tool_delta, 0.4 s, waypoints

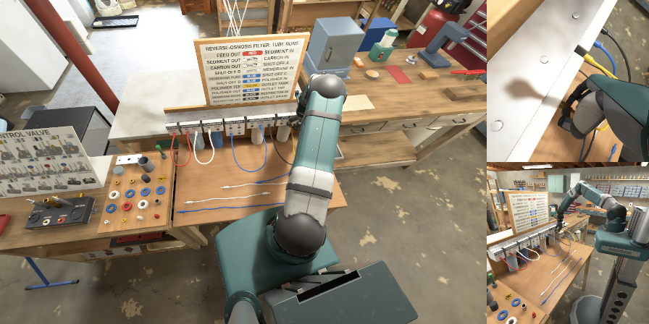R 254 783 704, -58 81 10, 81 59 0, 1, tips 18 35 106, 18 57 108, 6 44 63. Base. Head -18 58. Camera 980, 0 85 53, 100 0 0

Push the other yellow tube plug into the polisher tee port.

R512498498500500500499t502519489i504482488m500500500 B500500500
